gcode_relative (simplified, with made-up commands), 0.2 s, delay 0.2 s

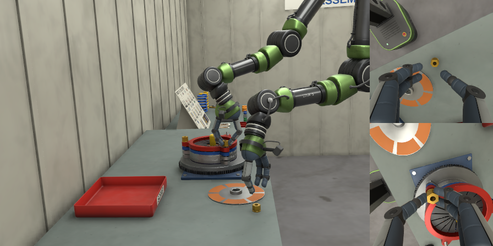R 523 97 128, 9 -1 -100, 98 -16 9, 10, tips 0 -14 144, 12 13 145, -12 13 146. L 428 421 79, -4 -8 -100, 51 86 -9, 35, tips 0 27 145, 12 -25 147, -12 -25 146. Base. Camera 461 1613 519, 13 -97 -20, -99 -12 -6

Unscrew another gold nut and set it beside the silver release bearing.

T1 G91 G1 X1.1 Y-0.4 Z-0.9 A0.0 B0.2 C24.3 S0.0
T2 G91 G1 X0.0 Y0.0 Z0.0 A0.0 B0.0 C0.0 S34.5
